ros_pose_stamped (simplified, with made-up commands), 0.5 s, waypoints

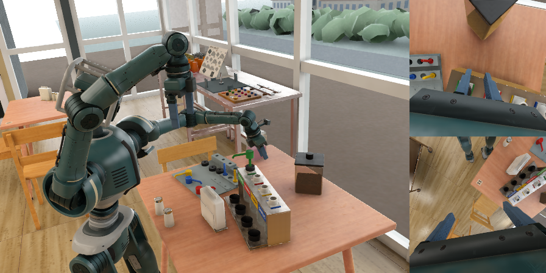R 406 -94 1466, 0 0 -100, 0 100 0, 110. L 539 498 1064, 29 20 -94, 56 -83 0, 29. Base. Camera 788 -996 1804, -31 87 -38, 95 30 -8
right_pose: {position: {x: 0.4060, y: -0.0938, z: 1.4662}, orientation: {x: 0.000, y: 1.000, z: 0.000, w: 0.000}}
right_gripper: {position: 0.1100}
left_pose: {position: {x: 0.5394, y: 0.4977, z: 1.0637}, orientation: {x: -0.940, y: -0.288, z: -0.172, w: 0.052}}
left_gripper: {position: 0.0293}
base: {forward: 0.0000, left: 0.0000, turn_left: 0.000}

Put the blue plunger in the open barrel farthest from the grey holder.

right_pose: {position: {x: 0.4058, y: -0.0937, z: 1.4663}, orientation: {x: 0.000, y: 1.000, z: 0.000, w: 0.000}}
left_pose: {position: {x: 0.4194, y: 0.6405, z: 1.0285}, orientation: {x: -0.924, y: -0.362, z: -0.117, w: 0.047}}
base: {forward: -0.0002, left: 0.0000, turn_left: 0.000}
